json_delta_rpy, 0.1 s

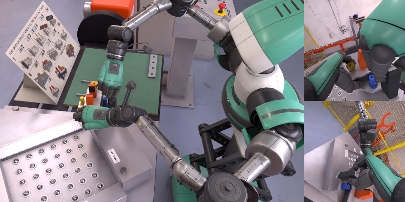R 557 -5 233, 20 2 -98, 4 100 3, 11, tips 16 26 124, 17 58 126, 7 46 64, -10 43 56, -24 41 51. L 628 54 187, 25 -40 -88, -96 3 -29, 51, tips 16 -13 124, 23 -79 126, 5 -78 127, -10 -43 56, -23 -41 51. Base. Camera 511 680 951, -10 -68 -73, -100 6 7

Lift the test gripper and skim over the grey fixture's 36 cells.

{"right": {"position": {"x": -4.8, "y": -12.1, "z": -0.1}, "rotation": {"roll": 0.2, "pitch": 0.1, "yaw": -0.7}, "grip": 0.00}, "left": {"position": {"x": -3.9, "y": -13.4, "z": 0.1}, "rotation": {"roll": 0.0, "pitch": 0.0, "yaw": -0.7}, "grip": 0.38}, "base": {"forward": 4.2, "left": 4.3, "turn_left": 0.8}}
